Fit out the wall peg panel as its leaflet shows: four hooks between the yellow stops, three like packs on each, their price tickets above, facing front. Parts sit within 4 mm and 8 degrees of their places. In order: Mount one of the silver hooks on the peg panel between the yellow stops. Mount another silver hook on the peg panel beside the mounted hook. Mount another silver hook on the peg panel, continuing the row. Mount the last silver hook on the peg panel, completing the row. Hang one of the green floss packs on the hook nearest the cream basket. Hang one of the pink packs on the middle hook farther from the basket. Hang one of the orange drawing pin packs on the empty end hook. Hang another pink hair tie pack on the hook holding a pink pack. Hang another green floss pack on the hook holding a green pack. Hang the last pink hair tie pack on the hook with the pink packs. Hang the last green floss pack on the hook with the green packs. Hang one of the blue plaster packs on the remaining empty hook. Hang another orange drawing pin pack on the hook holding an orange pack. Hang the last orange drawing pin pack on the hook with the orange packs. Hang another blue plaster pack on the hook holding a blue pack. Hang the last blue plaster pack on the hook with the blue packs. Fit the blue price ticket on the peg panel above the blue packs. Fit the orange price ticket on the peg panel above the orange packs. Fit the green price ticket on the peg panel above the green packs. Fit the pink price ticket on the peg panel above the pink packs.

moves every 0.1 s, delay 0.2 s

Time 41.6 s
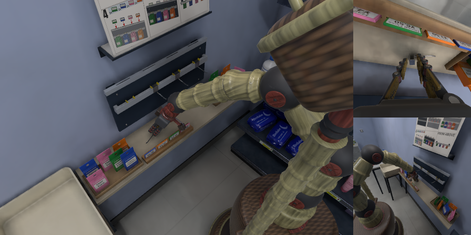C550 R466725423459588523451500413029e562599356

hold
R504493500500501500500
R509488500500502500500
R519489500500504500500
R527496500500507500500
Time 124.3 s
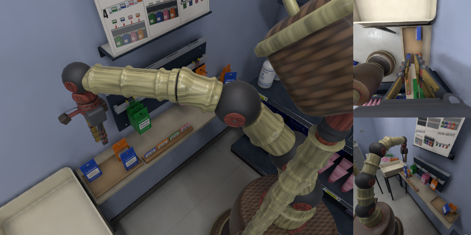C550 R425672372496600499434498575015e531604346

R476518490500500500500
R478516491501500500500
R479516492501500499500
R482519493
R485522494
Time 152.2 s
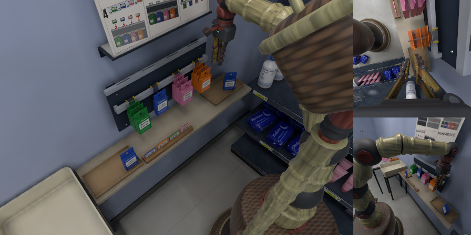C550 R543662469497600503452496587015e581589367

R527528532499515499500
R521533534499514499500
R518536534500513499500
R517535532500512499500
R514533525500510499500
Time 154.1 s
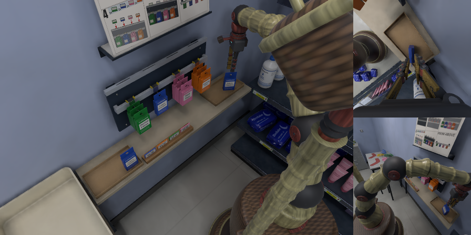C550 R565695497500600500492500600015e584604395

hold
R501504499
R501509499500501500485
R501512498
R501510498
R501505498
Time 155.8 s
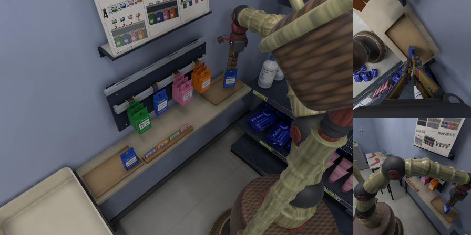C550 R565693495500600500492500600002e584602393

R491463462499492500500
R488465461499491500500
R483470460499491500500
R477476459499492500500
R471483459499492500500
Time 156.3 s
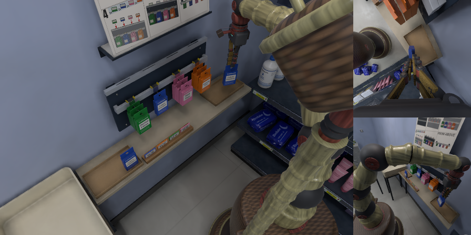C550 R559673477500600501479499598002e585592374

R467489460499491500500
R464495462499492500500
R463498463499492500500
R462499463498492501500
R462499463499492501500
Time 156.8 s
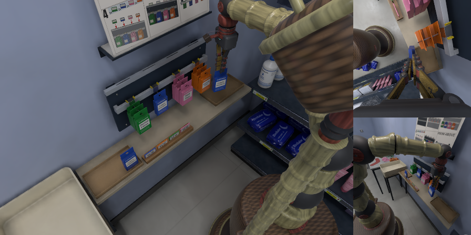C550 R541665457501600501464499593002e583587360

R462499464499492501500
R462498463499493501500
R462499463499493501500
R462499463499492501500
R462499464499492501500
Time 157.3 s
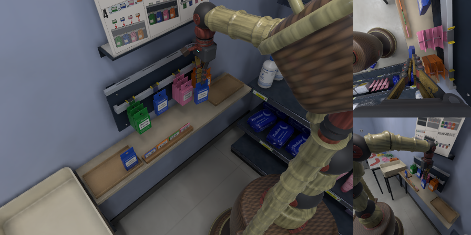C550 R518665439501600500451500587002e579585353

R462498464499492501500
R462498464499492501500
R465499467500493501500
R471499481500495501500
R479498495
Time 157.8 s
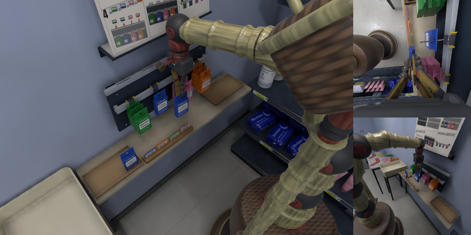C550 R496665421501600500438500579002e574586350

R490499502
R498499501
hold
hold
hold
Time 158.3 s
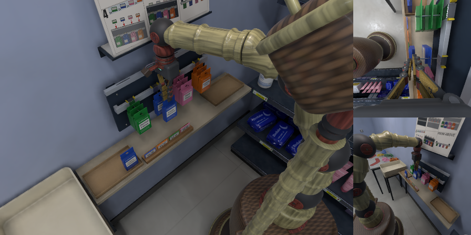C550 R485665417500600500435500576002e568587352

hold
R501499500
hold
hold
R497499504
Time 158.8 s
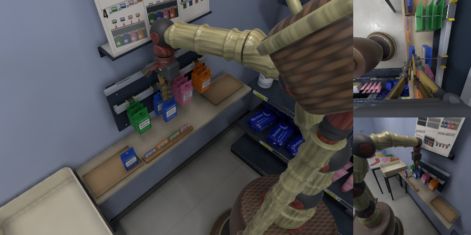C550 R485665417500600500435500576002e568587352

R491500509
R488502512502500502500
R489502512505500505500
R491499511506500506500
R491498511506500506500
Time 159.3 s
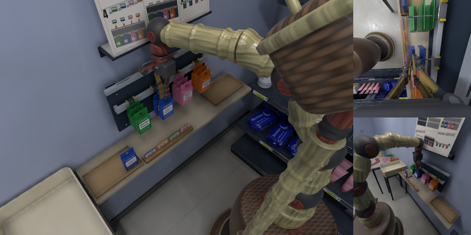C550 R482666421499600501435499576002e565589354

R492499509506500506500
R494499506505500505500
hold
R500498500
hold
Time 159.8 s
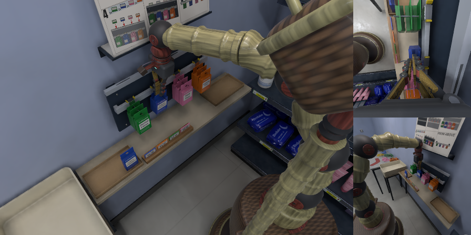C550 R477667427490599512436484575002e567588353

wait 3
R502497499
hold
hold
R502498499
hold
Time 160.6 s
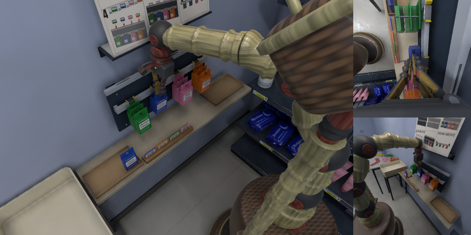C550 R477667427490599512436484575002e567588353

hold
R502499499500500500510
R501499499500500500503
hold
hold
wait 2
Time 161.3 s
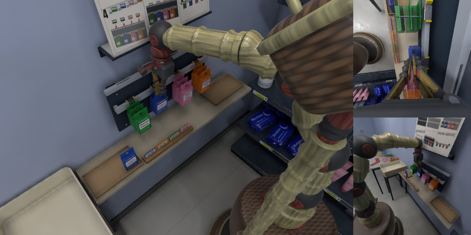C550 R477667426490599512436484575006e567588353

hold
hold
R503489497
R503481492500500500507
R502482476
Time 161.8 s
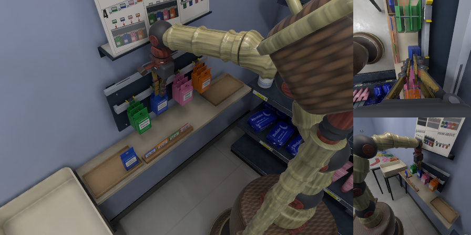C550 R477667426490599512436484575008e567588353

R499491459499499499500
R498497449498499497500
R496499448497500497500
R492504449496500498500
R487509451496500498500
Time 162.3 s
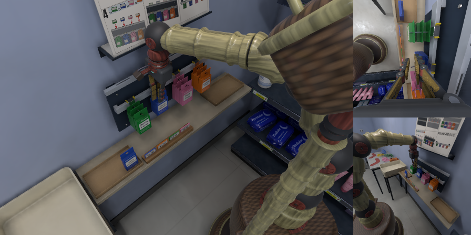C550 R476661411491599511435486575015e570586346

R479516457497500497500
R472522464497500497500
R467528473496500498500
R465530480496500498500
R464531484497500499500
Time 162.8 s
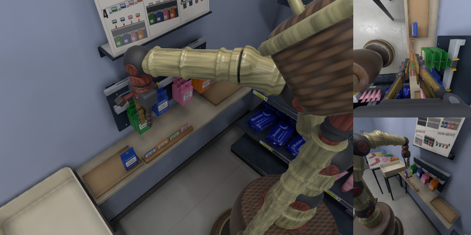C550 R464668387496600506434493575015e564588343

R465532486498499499500
R471531489498500499500
R478530492498500500500
R488526496
R497520498
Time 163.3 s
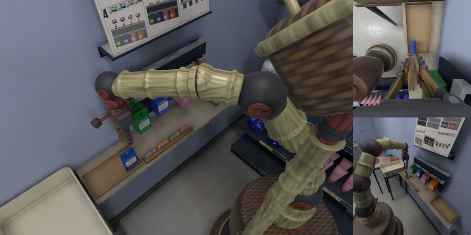C550 R445686380501600501434500575015e544597347

R501510500
R501501500
hold
R501498500500500500500
hold
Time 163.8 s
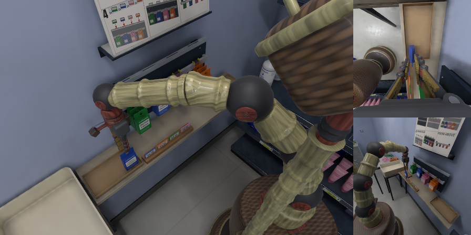C550 R441695379500600500434500575015e539600348

R501500500
R501504499
R501509499500500500485
R501511499
R501510500
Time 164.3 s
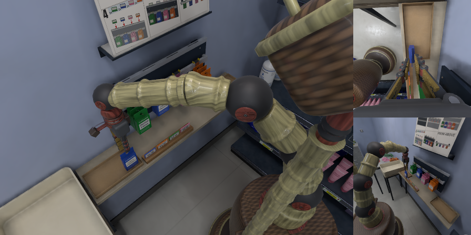C550 R441696379500600500434500575015e539600348

R502506500
hold
hold
R501497499501501500500
hold
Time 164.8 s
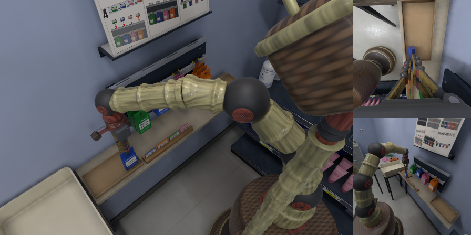C550 R441701379500600500434500575002e538601348

R501498499
hold
hold
hold
R501489499
R503480498
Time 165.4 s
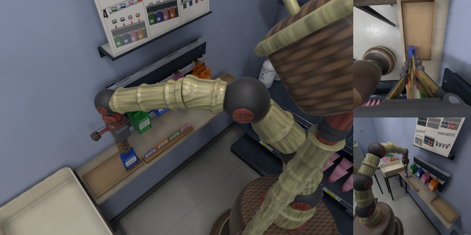C550 R441701379500600500435500576002e538601348

R510477492
R518478488
R526477497
R531475512
R532474524499500500500
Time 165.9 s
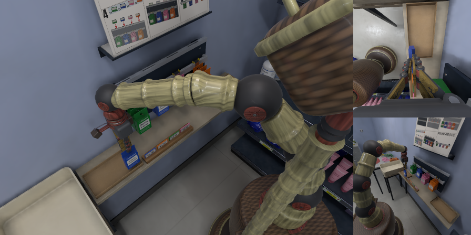C550 R446691376500600501435499576002e543597346

R531472529
R531471529
R531470529
R531470530
R531472531
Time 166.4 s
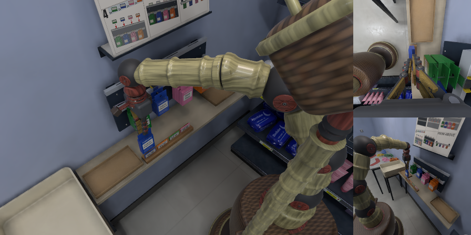C550 R463677388499600500435500576002e558590346

R531477533
R531482536
R530489538
R526494537
R514497530
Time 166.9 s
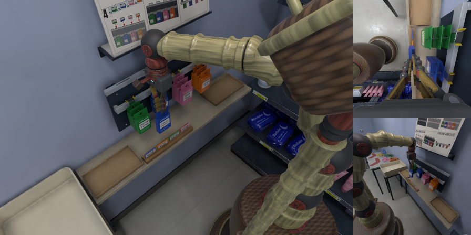C550 R481666405499600499435500576002e569587347

R503498521
R499499511
hold
hold
hold
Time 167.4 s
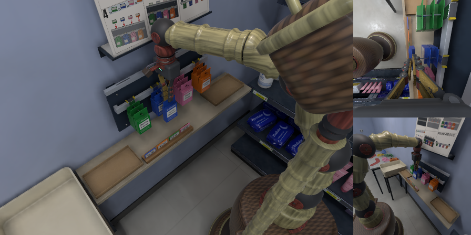C550 R486665417500600500435500576002e569587351

R497499503
R492500506
R491501508501499501500
R492501508503499503500
R494501507503500503500
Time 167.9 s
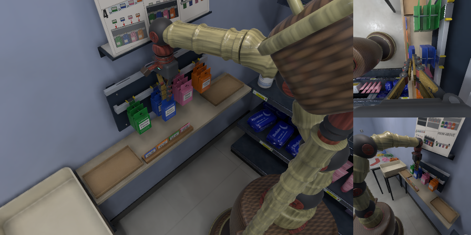C550 R484665418500600500435500576002e567588353

R496500505502501503500
R497500503502500502500
hold
hold
hold
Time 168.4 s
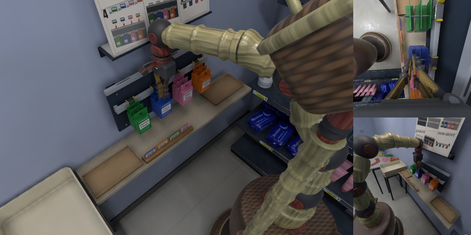C550 R481667422496600504434494575002e566588354

R502499499500500500510
R502500500500500500503
hold
hold
R501498499
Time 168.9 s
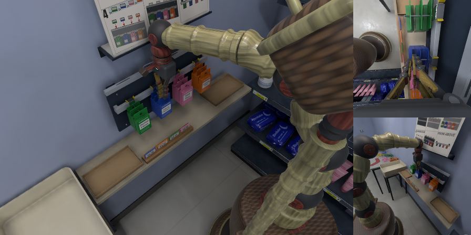C550 R481667422496600504434494575002e566588354

hold
hold
hold
R502489498
R504480496501499500540
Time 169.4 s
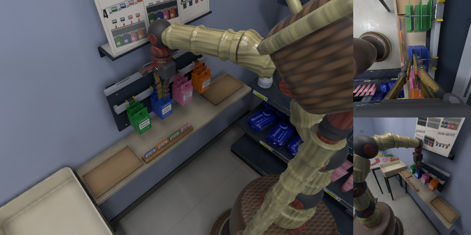C550 R481667422496600504434494575008e566588354

R507482489505494500540
R511491481509489500540
R512496477512487500540
R512497477512486499540
R511499479512486499540
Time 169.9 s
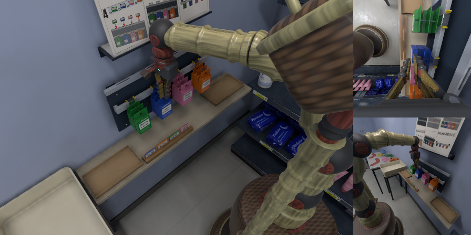C550 R483662418496599511428490569008e571586348

R509502480512486499540
R507505480512486500536
R505508481512486500500
R502512482512486499500
R499516484512486499500
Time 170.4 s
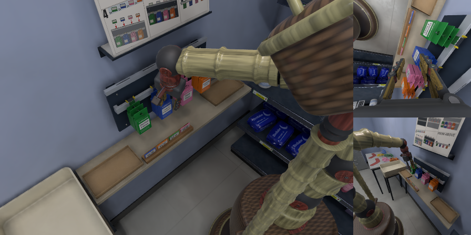C550 R487663406493594533413478543046e585583336

R496521485511486499500
R495523486511486500500
R494524487512486500500
R493525487512486500500
R492525487512486500500
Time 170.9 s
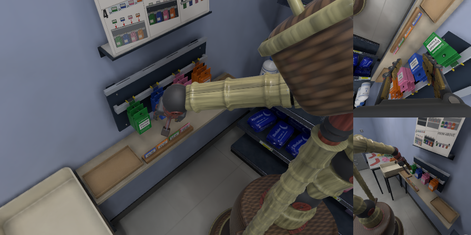C550 R484675397484584552404475510064e591584332

R493526487512486500500
R494526487512486500500
R494526487511486499500
R493525487511486499500
R492525487512486500500
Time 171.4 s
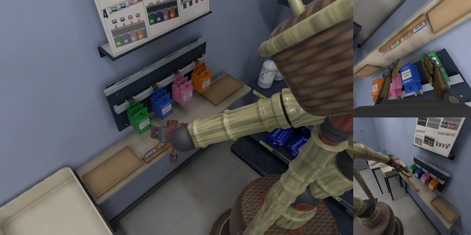C550 R479689391470571564404479479064e590588331

R493526488512485500500
R493525487512485500500
R493525487512486500500
R492525487512486500500
R490526491511487500500
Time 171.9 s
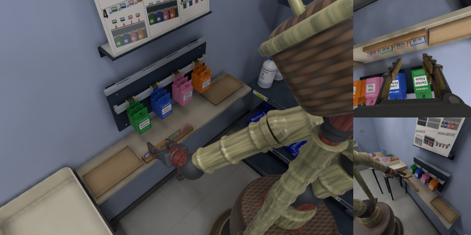C550 R474704384455557568413490451064e585594331

R488524497509489500500
R487518504506493500500
R489511509
R494504507500499501500
R499500503500499501500
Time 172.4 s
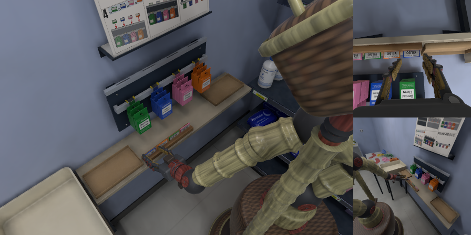C550 R467717383443547567424501435064e575604331

R502497500
hold
R501498500
R499499503
R497500506
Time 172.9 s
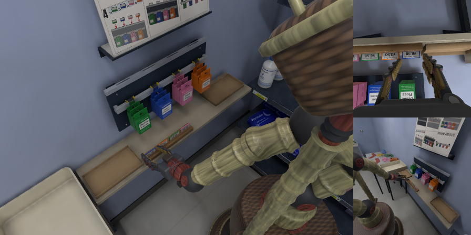C550 R466718384442547567425500434064e574606332

R497501506501500499500
R497501504
R497500502500500500500
R498499500
R498500501
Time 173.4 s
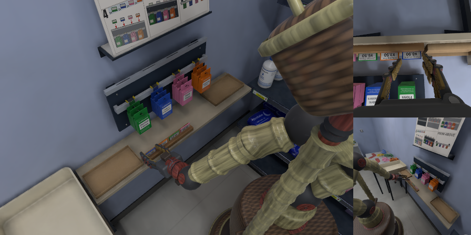C550 R464719387443547567425501434064e572607333

R497501502
hold
hold
hold
R502498500500500501488
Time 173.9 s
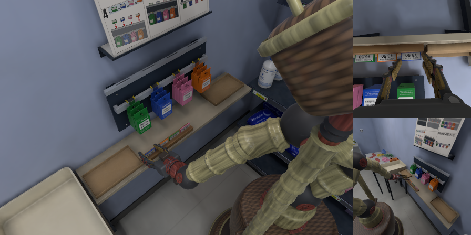C550 R462720388443547567424501435064e570608333

hold
R501498500500500500500
hold
hold
hold
